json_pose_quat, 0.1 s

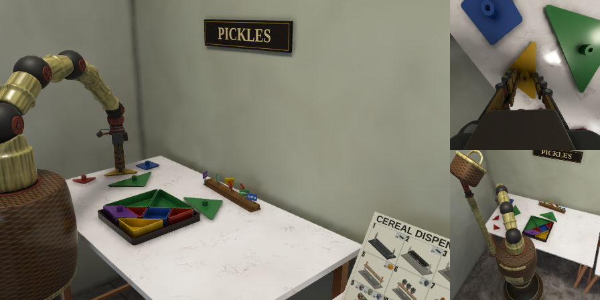R 732 287 38, 0 0 -100, -66 -75 0, 38. Base. Camera -626 -1242 757, 79 53 -31, 56 -83 -1
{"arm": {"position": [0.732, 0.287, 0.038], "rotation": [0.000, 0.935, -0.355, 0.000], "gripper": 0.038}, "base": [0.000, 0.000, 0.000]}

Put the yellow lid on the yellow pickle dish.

{"arm": {"position": [0.731, 0.286, 0.034], "gripper": 0.028}}
